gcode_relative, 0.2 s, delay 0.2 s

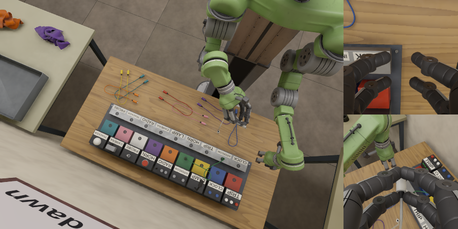R 392 23 490, 35 70 -62, 89 -45 0, 0, tips 18 -4 146, 18 5 146, -18 10 145, -18 -9 145. L 439 277 165, 0 0 -100, 0 100 0, 24, tips 18 20 147, 18 -20 147, -18 -20 147, -18 20 147. Base. Camera 653 -159 1237, -23 -10 -97, -40 92 0

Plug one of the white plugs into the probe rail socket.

T1 G91 G1 X0.2 Y-0.2 Z1.5 A0.0 B0.0 C-0.3 S0.0
T2 G91 G1 X0.0 Y0.0 Z0.0 A0.0 B0.0 C0.0 S24.1
